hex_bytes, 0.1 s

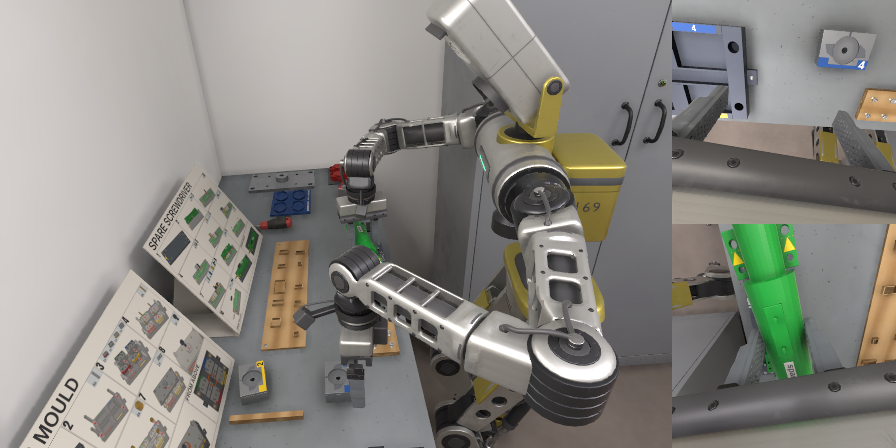R 25 621 924, 0 100 0, -98 0 -19, 41. L 2 608 518, 0 100 0, 12 0 99, 110. Base. Camera 758, -4 52 85, 100 7 0

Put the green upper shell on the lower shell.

800800800800800800A99800800800800800800000800800778
